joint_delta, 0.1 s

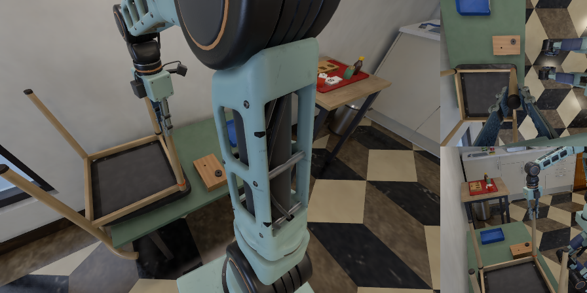R joints -5 12 5 97 -1 72 82, 471 78 417, -1 0 -100, -95 -32 1, 23. Torso joints 218. Base. Camera -7 102 795, 63 -28 -72, -41 -91 0

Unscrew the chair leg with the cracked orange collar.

R520500525500492499267491 B500500500
